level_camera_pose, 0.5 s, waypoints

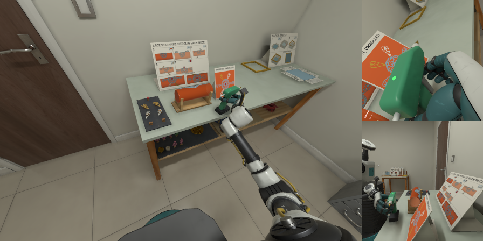R 293 407 571, -39 34 85, 91 3 41, 74, tips 15 2 125, 21 91 126, 4 92 125, -13 92 122, -28 93 108. Base. Camera 506, 4 74 68, 100 -6 0
R573602393461534585591503541074t500500500i500500500m500500500r500500500l500500500 B500500500

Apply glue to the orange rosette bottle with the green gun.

R573602393461534585591503541061t500505500i500493500m500490500r500492500l500488501
